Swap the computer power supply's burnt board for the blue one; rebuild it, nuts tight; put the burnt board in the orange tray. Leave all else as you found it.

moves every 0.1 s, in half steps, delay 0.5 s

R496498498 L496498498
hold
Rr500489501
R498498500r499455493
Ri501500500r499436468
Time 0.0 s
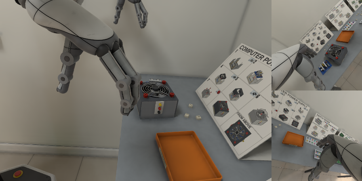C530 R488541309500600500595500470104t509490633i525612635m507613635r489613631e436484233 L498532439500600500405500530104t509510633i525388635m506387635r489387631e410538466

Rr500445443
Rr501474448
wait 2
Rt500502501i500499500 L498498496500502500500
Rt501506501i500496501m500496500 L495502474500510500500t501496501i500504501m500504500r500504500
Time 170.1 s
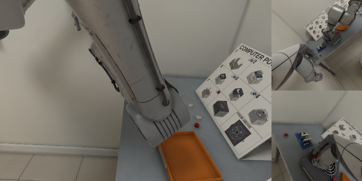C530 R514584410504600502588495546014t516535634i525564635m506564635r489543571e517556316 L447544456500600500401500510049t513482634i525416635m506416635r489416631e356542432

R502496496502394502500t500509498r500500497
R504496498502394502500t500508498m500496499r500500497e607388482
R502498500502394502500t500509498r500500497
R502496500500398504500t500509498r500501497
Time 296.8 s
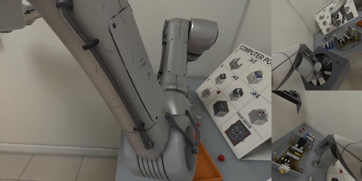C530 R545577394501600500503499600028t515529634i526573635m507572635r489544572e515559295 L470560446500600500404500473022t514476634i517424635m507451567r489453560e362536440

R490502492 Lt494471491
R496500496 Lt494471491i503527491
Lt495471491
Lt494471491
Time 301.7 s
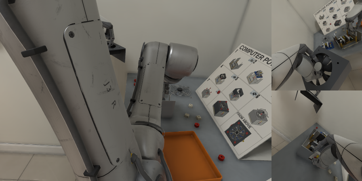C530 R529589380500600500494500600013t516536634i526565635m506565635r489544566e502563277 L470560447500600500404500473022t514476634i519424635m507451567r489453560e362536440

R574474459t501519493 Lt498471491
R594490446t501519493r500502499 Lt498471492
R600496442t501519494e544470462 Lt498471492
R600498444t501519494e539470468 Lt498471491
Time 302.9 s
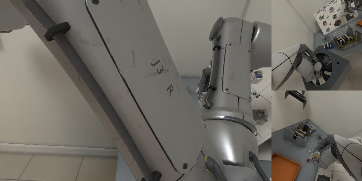C530 R566574360500600500494500600013t516536634i526565635m507565635r489547560e523551268 L470560446500600500404500473022t514476634i519424635m507451567r489453560e362536440

R494550500t501519493 Lt499471491
R494534500t501519494 Lt499471491
R496526500t500519494 Lt499471491
R498522500t500519493 Lt499471491
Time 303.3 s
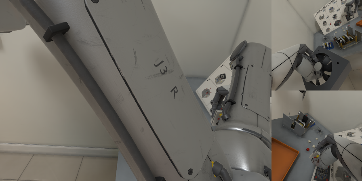C530 R576588355499600500494500600013t516536634i526565635m507565635r489547560e524550266 L470560446499600500404499473022t514475634i519424635m507451567r489453560e362536441

R498518500t500519493 Lt499471492
R498512500t500519493 Lt499471492
Rt500519493 Lt499471491
Rt500519493 Lt499471491
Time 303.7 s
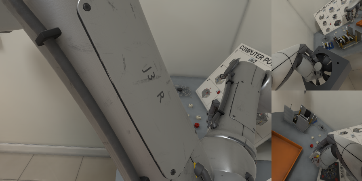C530 R576599355500600500494500600013t516536634i526565635m507565635r489547560e520552268 L470560446499600500404499473022t514476634i519424635m507451567r489453560e362536441

Rt500519493 Lt499471491
Rt500517494i498491497m499491496 Lt499472491
Rt500508498i499496499m500496499 Lt500471491
Rt500499500i501500500m501500500 Lt500471491
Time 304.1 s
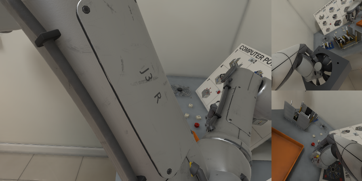C530 R576602355500600500494500600013t516536634i526565635m507565635r489547560e519553268 L470560446499600500404499473022t514476634i519424635m507451567r489453560e362536441

Ri500501500m500501500 Lt500472491
Ri500501500 Lt500472492
Rt500500499i500501500m499501500 Lt500472492
Rt500499500i500502500m500502500 Lt500472491
Rt500498500i500502500m500503500 Lt500471491
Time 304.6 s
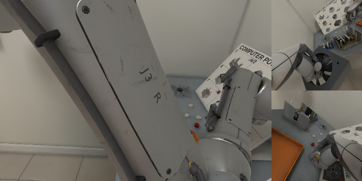C530 R576602355500600500494500600013t516536634i525565635m506565635r489547560e519553268 L470560446499600500404499473022t514475634i519424635m507451567r489453560e362536441

Rm500502500 Lt500471491
Ri500501500m500502500r500498504 Lt500472492
R498496498i500501500r500499505 Lt500472492
Ri500501500r500499506 Lt500472491
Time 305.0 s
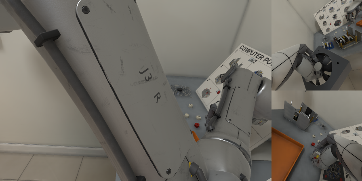C530 R576602355500600500494500600017t516534634i526566635m507567636r489547560e519553268 L470560446499600500404499473022t514475634i519424635m507451567r489453560e362536441

R498494498r500499506 Lt500471491
R498486500 Lt500471491
R498474500r500498504 Lt500472492
R498464498 Lt501472492
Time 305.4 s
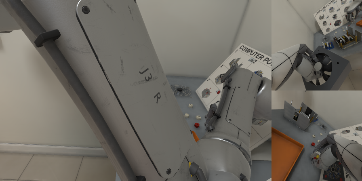C530 R576602355500600500494500600021t516532634i526568635m507569636r489547561e519553268 L470560446499600500404499473022t514475634i519424635m507451567r489453560e362536441

R498458498r500499502 Lt501472491
R498446498 Lt501471491
R498428502 Lt501471491
R481426521 Lt501472492
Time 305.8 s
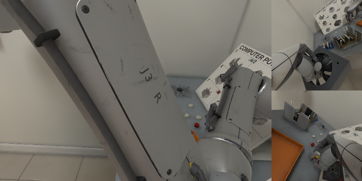C530 R576601355500600500494500600022t516532634i526569635m507570636r489545569e519553268 L470560446499600500404499473022t514475634i519424635m507451567r489453560e362536441

R460438548e511504534 Lt501472492
R441462572e498518554 Lt501471491
R434484585e492524562 Lt501471491
R430498587e485524565 Lt501471491
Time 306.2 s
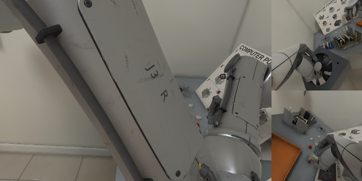C530 R576593355500600500495500600022t516532634i526569635m507570636r489543571e522551266 L470560446499600500404499473022t514475634i519424635m507451567r489453560e362536441

R430500587e483524569 Lt501472491
R429500585e481520571 Lt501471492
R429500585e479518573 Lt501471492
R430498587e477516575 Lt501471491
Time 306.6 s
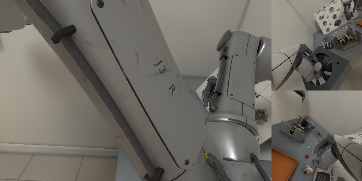C530 R569580364500600500495500600022t515532634i526569635m507570636r489543571e523551271 L470560446499600500404499473022t514475634i519424635m507451567r489453560e362536441

R430500587 Lt501471491
R431500585 Lt502471491
R431500585 Lt502471491
R437498576 Lt502471491
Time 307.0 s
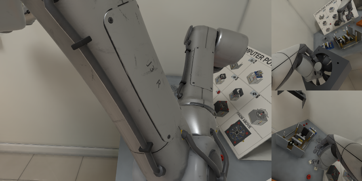C530 R555581382500600500495500600022t516532634i526569635m507570636r489543571e520556285 L470560446499600500404499473022t514475634i519424635m507451567r489453560e362536441

R445498566 Lt502471491
R458500548 Lt502471491
R473500533 Lt502471491
R485498515 Lt502471491
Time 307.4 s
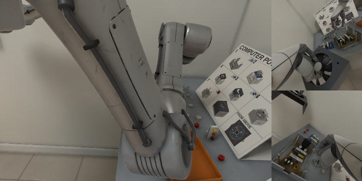C530 R540581401500600500495500600022t516532634i526569635m507570636r489543571e515559300 L470560447499600500404499473022t514475634i519424635m507451567r489453560e362536441

R492498506e506496506 Lt502471491
R496498500e510496500 Lt502471491
Lt502471491
Lt502471491
